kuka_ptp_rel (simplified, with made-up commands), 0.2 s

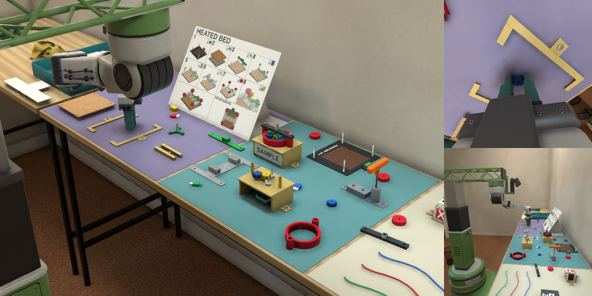R joints -95 76 100 57 -83 -74 80, 605 523 16, 0 0 -100, -69 -72 0, 26. Torso joints 459. Base. Camera -407 -1126 934, 57 67 -47, 75 -66 -3

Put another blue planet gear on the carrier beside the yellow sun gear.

PTP_REL {A1 -0.82, A2 1.91, A3 0.10, A4 3.02, A5 -0.96, A6 -1.18, A7 -2.35}
GRIP(0.0)
